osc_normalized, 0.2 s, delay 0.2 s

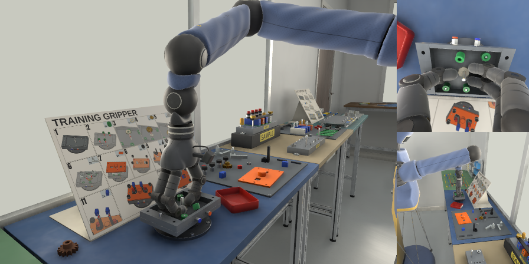R 582 180 38, 1 -1 -100, 1 100 -1, 20, tips 0 -22 158, 15 20 160, -15 21 160. Base. Camera 185 646 342, 59 -79 -19, -80 -60 -1

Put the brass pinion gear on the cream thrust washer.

[-0.029, 0.007, 0.096, 0.016, 0.009, 0.000, 0.73, 0.000, 0.000, 0.000, 0.000, 0.000, 0.000, 0.000, 0.000, 0.000, 0.000, 0.000, 0.000]
